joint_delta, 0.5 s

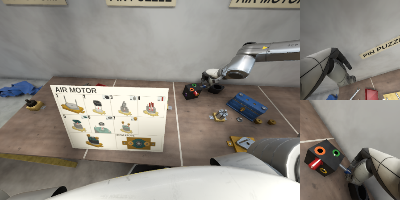R joints 104 96 -123 114 -116 34 -137, 536 -430 914, 2 -15 -99, 99 14 0, 4, tips 16 36 134, 17 64 135, 7 48 68, -11 47 60. L joints 121 52 -60 61 -95 103 -145, 629 133 1424, 0 0 -100, -100 0 0, 13, tips 15 -30 134, 16 -71 135, 7 -47 80, -11 -44 71. Torso joints 674. Base. Head -9 52. Camera 129 -13 1365, 61 -9 -79, -15 -99 0

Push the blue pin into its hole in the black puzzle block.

R495484518528466527557496t501517494i503485494m500499500r500499500 L500500500500500500500501t500499500i500500500m500500500r500500500 B500500500 E500499
